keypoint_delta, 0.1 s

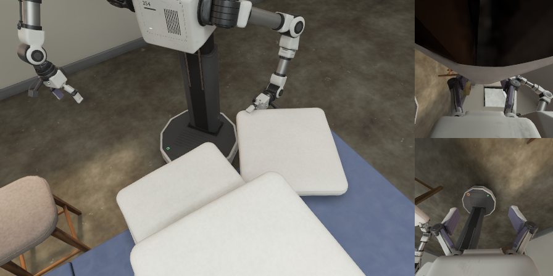R -589 752 772, 15 99 -2, -91 15 39, 96. L 133 1013 873, -67 1 -74, 0 -100 -1, 62. Camera 1048, -5 80 59, 100 6 0

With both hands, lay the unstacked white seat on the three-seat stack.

R519538503540470505546509494 L496502496496464504495531503
